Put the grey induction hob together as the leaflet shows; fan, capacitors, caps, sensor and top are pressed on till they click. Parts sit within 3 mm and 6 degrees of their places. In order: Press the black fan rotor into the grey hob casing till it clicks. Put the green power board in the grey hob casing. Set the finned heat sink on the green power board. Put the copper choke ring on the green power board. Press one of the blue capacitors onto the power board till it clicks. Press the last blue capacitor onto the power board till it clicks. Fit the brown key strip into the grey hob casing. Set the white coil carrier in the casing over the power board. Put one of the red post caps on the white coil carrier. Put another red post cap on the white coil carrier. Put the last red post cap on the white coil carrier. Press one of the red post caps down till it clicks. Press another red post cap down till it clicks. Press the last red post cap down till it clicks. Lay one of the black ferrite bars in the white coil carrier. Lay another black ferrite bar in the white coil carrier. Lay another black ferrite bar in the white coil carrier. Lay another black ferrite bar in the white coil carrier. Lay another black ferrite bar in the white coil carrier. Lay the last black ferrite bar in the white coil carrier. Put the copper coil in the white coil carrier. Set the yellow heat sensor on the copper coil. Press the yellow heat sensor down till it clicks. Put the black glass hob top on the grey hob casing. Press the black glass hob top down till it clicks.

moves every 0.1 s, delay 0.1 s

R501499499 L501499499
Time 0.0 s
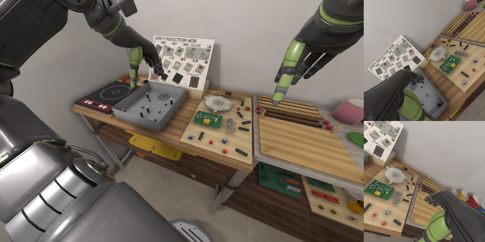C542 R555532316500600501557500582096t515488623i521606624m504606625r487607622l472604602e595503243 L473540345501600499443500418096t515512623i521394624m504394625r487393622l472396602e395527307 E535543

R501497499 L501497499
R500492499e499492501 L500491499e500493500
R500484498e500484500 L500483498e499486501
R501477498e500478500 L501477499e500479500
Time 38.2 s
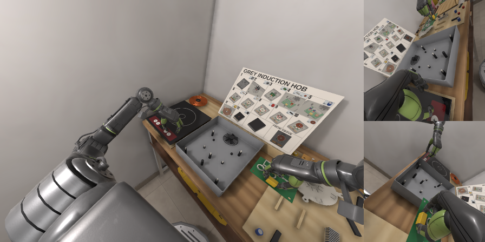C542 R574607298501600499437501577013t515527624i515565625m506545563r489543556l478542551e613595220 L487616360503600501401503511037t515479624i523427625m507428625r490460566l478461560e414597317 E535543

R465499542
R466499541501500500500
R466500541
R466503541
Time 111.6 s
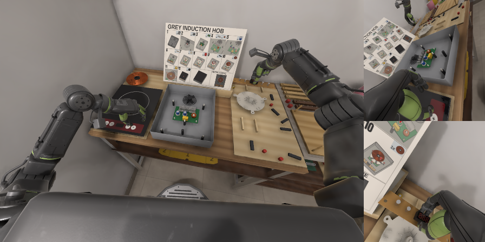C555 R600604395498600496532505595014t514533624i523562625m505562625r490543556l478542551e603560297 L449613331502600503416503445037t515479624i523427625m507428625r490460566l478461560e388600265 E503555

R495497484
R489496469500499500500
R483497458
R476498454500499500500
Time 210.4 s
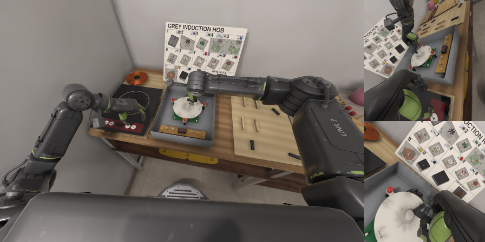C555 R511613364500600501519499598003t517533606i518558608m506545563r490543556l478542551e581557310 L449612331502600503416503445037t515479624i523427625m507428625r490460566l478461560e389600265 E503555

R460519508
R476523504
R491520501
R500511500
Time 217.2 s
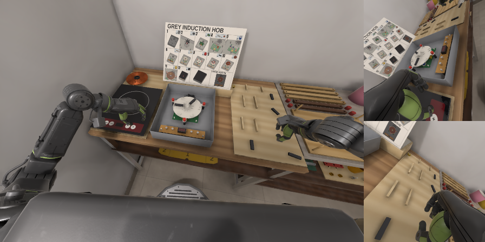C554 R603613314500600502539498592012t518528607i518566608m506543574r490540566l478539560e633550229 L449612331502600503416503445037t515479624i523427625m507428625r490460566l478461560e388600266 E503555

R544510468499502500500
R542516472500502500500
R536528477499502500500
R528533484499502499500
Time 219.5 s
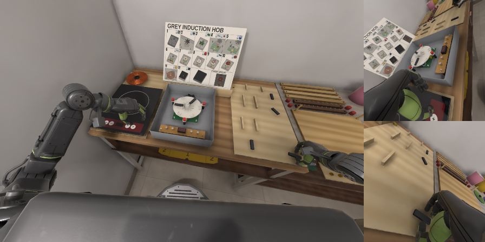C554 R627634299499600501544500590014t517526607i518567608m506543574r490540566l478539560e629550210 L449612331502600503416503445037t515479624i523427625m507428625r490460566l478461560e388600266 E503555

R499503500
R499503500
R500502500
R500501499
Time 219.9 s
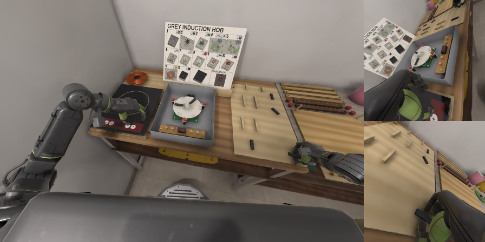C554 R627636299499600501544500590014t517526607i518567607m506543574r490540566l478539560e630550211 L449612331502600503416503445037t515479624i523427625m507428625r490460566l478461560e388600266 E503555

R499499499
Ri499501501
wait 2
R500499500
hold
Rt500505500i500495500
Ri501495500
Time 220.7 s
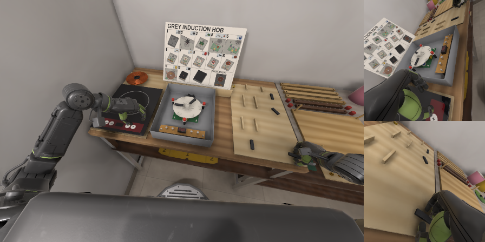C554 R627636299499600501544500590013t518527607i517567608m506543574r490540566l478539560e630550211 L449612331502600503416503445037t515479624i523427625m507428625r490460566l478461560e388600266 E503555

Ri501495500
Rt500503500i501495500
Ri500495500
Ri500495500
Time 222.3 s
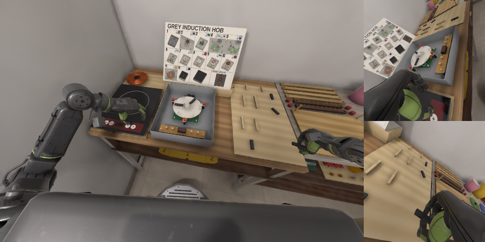C554 R616615306499600501541500591002t518533606i518558608m507544567r490540559l479540554e630548212 L449611331502600503416503445037t515479624i523427625m507428625r490460566l478461560e388600267 E503555

R456488527500497500500m500500497r500501498l500501498
R455493527500497500500
R455496527500497500500m500501498r499501498l500501498
R454498527500497500500
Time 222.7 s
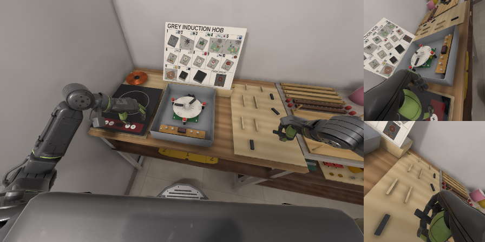C555 R599612316500600500537500593002t518533606i518558608m507544564r490541557l478541552e633550227 L449612331502600503416503445037t515479624i523427625m507428625r490460566l478461560e388600266 E503555

R454499527501497501500
R454499527501497501500m500501499r500502499e493502559
R455499527500497500500e487500560
R456498527500497499500e481503559
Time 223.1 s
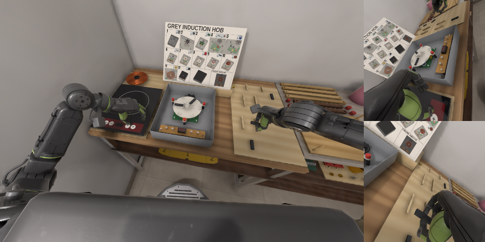C555 R580611328499600501533500594003t518533606i518558608m507545563r490543556l478542551e632552252 L449612331502600503416503445037t515479624i523427625m507428625r490460566l478461560e388600266 E503555

R454500526500497500500e478505555
R454499525501496501500e474504550
R455499525501496501500e471502547
R456499526500497500500
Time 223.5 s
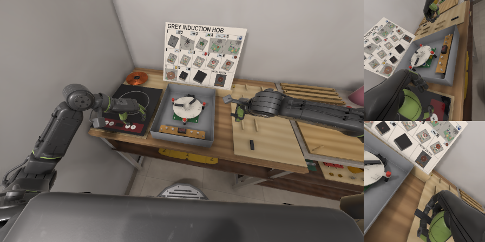C555 R558612341499600501528500596003t518533606i518558608m507545562r490543555l478542551e620554280 L449612331502600503416503445037t515479624i523427625m507428625r490460566l478461560e388600265 E503555

R455499526500497500500
R455499526501497500500
R455502526501497500500
R456504526500497500500e460504531
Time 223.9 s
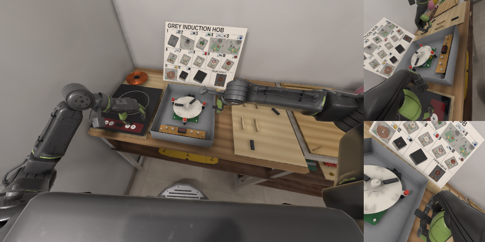C555 R539612353499600500523500597003t518533606i518558608m507545562r490543555l478542551e604556297 L449612331502600503416503445037t515479624i523427625m507428625r490460566l478461560e388600266 E503555

R458508525e460503527
R460514523501498501500
R468519518501498501500
R482522510501498500500
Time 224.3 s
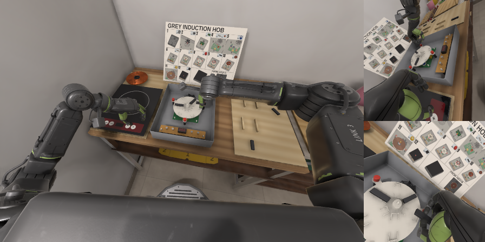C555 R522618363499600500520500598003t518533606i518558608m507545562r490543555l478542551e588559307 L449612331502600503416503445037t515479624i523427625m507428625r490460566l478461560e389600265 E503555

R494519503
R500510499
hold
hold
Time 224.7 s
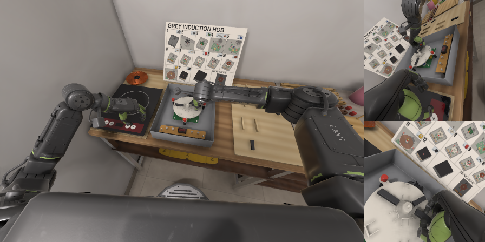C555 R520623364499600501519500598003t518533606i518558608m507545562r490543555l478542551e585562308 L449612331502600503417503445037t515479624i523427625m507428625r490460566l478461560e389600265 E503555

R501499499
hold
hold
R503500498
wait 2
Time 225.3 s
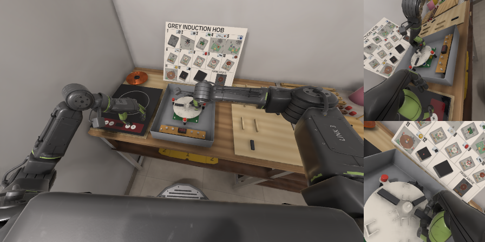C555 R520623364499600501519499598003t518533606i518558608m507545562r490543555l478542551e586562307 L449612331502600503417503445037t515479624i523427625m507428625r490460566l478461560e389600265 E503555

hold
hold
R501499499502499500500
R501500499504499500500
R501501498504499500500
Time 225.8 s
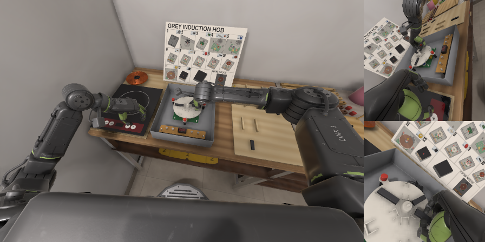C555 R520624364499600503519497598003t518533606i518558608m507545562r490543555l478542551e586563307 L449612331502600503416503445037t515479624i523427625m507428625r490460566l478461560e389600265 E503555

R501501498504499500500
R501501499502499500500
R500501499
R500502499
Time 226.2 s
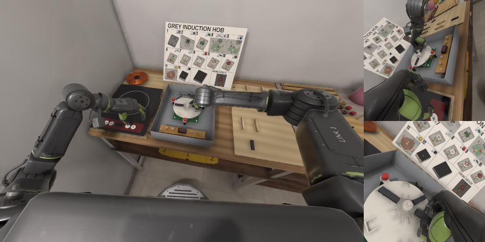C555 R520625364499600507517494598003t518533606i518558608m507545562r490543555l478542551e587564307 L449612331502600503416503445037t515479624i523427625m507428625r490460566l478461560e389600265 E503555

R500502499
R501502499
R501501499
R501501499
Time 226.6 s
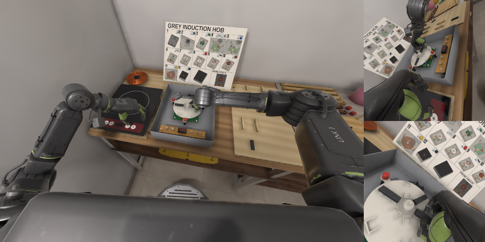C555 R520626364499600507517494598003t518533606i518558608m507545562r490543555l478542551e587564307 L449612331502600503416503445037t515479624i523427625m507428625r490460566l478461560e389600265 E503555

R501502499
R501502499
R501499499
Ri502492495
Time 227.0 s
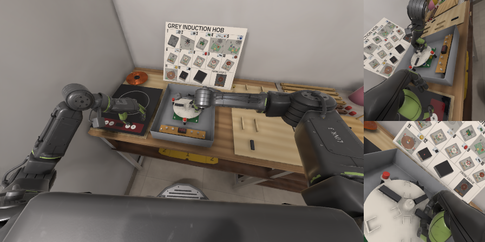C555 R520626364499600507517493598003t518533606i518558608m507545562r490543555l478542551e587565307 L449612331502600503416503445037t515479624i523427625m507428625r490460566l478461560e389600266 E503555

hold
hold
hold
hold
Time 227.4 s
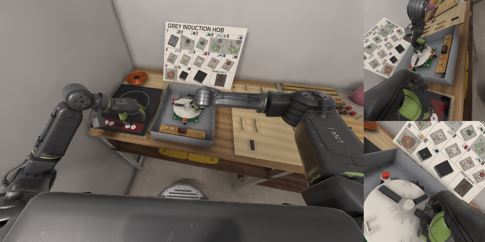C555 R520626364499600506517494598003t518533606i519558608m507545562r490543555l478542551e587565307 L449612331502600503416503445037t515479624i523427625m507428625r490460566l478461560e389600265 E503555

R501501499499501497500
R502502500498502495500
R501502500
hold
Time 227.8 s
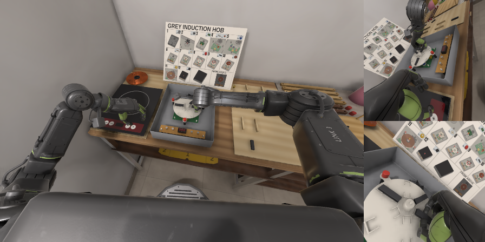C555 R520626364503600505519494598003t518533606i519558608m507545562r490543555l478542551e585564308 L449612331502600503416503445037t515479624i523427625m507428625r490460566l478461560e389600266 E503555

R500500498500500499500
hold
R500500497500500500500
hold
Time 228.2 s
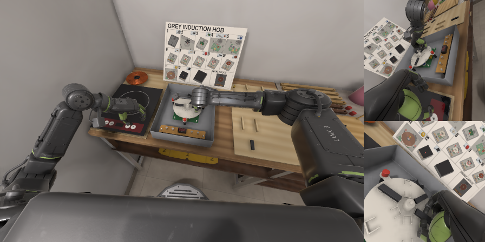C555 R520627364505600505519495598003t518533606i519558608m507545562r490543555l478542551e584564308 L449612331502600503416503445037t515479624i523427625m507428625r490460566l478461560e389600266 E503555

R502500497
R503500498
hold
R502500500
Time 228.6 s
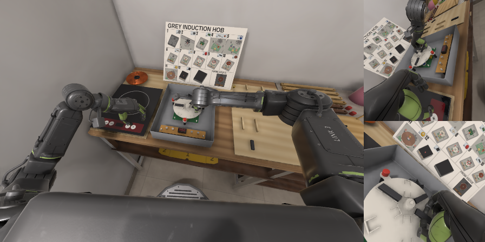C555 R521627363504600505519495598003t518533606i519558608m507545562r490543555l478542551e584564308 L449612331502600503416503445037t515479624i523427625m507428625r490460566l478461560e389600265 E503555

R502500501
R501500501
hold
R500500499
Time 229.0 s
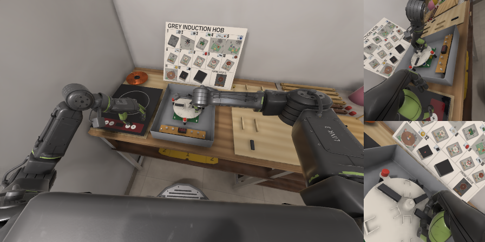C555 R521627364504600504519495598003t518533606i519558608m507545562r490543555l478542551e584565308 L449612331502600503417503445037t515479624i523427625m507428625r490460566l478461560e389600266 E503555

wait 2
Rt500502499i500496498
Rt501500500i500499500
Rt500498500i500502500
Rt500495501i500504500
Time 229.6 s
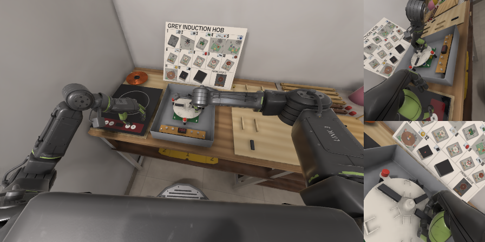C555 R521627364504600504519495598003t518533606i519558608m507545562r490543555l478542551e584565308 L449612331502600503416503445037t515479624i523427625m507428625r490460566l478461560e389600266 E503555

Rt499493501i499508500m500499503r500499502l500499501
Rt500493501i499508500m500499506r500496504l501497503
Rt500493501i499505500r500499505l500499504
Ri499501500m500500506r500499504l500499503
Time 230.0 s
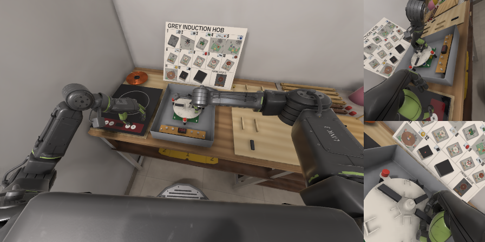C555 R521627364504600505519495598011t517528606i518565608m507544565r490542557l478541552e584565308 L449612331502600503416503445037t515479624i523427625m507428625r490460566l478461560e389600265 E503555

Rt500496501m500500506r500500506l501499506
Rm500499505r500499505
R501494498r500499504
R502484498500499500500t500499501r500500502
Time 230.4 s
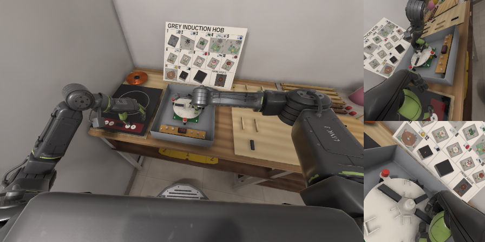C555 R521627364504600504519495598015t517525606i517566608m507544573r490540565l479539559e584564308 L449612331502600503416503445037t515479624i523427625m507428625r490460566l478461560e389600265 E503555

R509475494500494500500t500502501
R521471485500487501500t500504500m500500501
R532475476500482501500e549482475
R539482470500478501500e555482465
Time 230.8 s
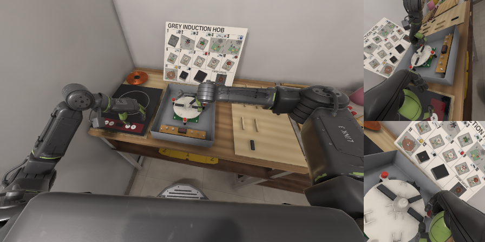C555 R525618360504600504510495599014t517525607i517566608m507543574r490540566l479539559e592560305 L449612331502600503416503445037t515479624i523427625m507428625r490460566l478461560e389600265 E503555

R541491468499476501500
R542495467498474500500
R542497468498473500500
R541499468498472500500
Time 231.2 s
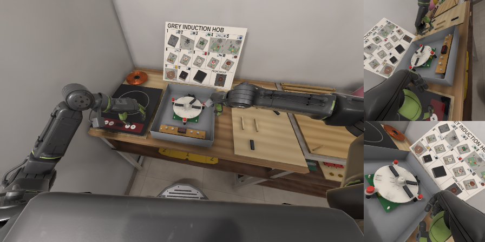C555 R541613348502600505475496597012t517527607i517566608m507543574r490540566l479539559e615554287 L449611331502600503416503445037t515479624i523427625m507428625r490460566l478461560e388600266 E503555

R540499468499472500500
R537499470499473500500
R536501471498474500500
R536503471498475500500
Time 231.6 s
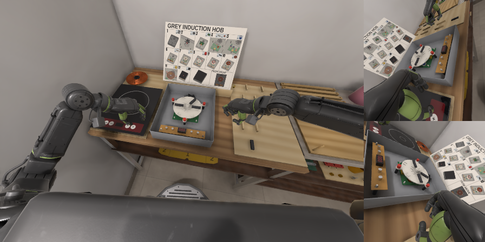C555 R560613333500600503435498576012t517527607i517566608m507543574r490540566l479539559e630551259 L449611331502600503416503445037t515479624i523427625m507428625r490460566l478461560e388600266 E503555

R536505470499475500500
R536509469499474500500
R535516469499475500500
R530526473499477499500
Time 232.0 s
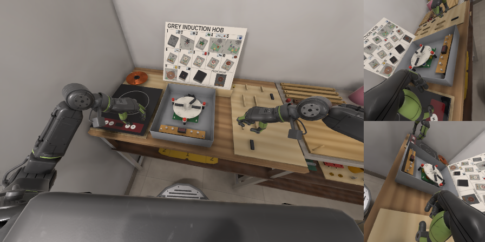C555 R573616322499600502414498551012t517527607i517566608m507543574r490540566l479539559e633552248 L449612331502600503416503445037t515479624i523427625m507428625r490460566l478461560e388600266 E503555

R522533479499480499500
R512532488499486499500
R504525495500492499500
R500513499
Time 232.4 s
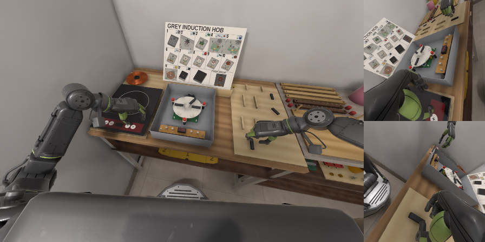C555 R583628313499600500403499525012t517527607i517566608m507543574r490540566l479539559e633553245 L449611331502600503416503445037t515479624i523427625m507428625r490460566l478461560e388600266 E503555

hold
R499499499500500500500
hold
hold
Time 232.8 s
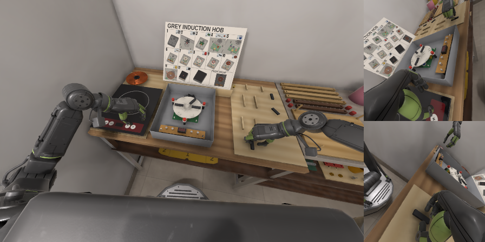C555 R584632313499600501403499523012t517527607i517566608m507543574r490540566l479539559e633554247 L449612331502600503416503445037t515479624i523427625m507428625r490460566l478461560e388600266 E503555

hold
hold
R498499499
hold
hold
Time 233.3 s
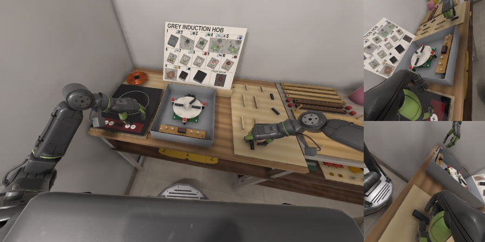C555 R583632313499600501403499523012t517527607i517566608m507543574r490540566l479539559e633554247 L449612331502600503416503445037t515479624i523427625m507428625r490460566l478461560e388600266 E503555

Rt500499500i500501500
R499500500
R499502500
R500504500
R500504500
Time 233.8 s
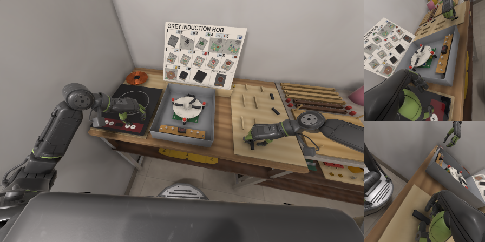C555 R583633313499600501403499523014t517526607i517567608m507543574r490540566l479539559e633554247 L449612331502600503416503445037t515479624i523427625m507428625r490460566l478461560e388600266 E503555

R499504499
R499504498
R500503499
R500502499
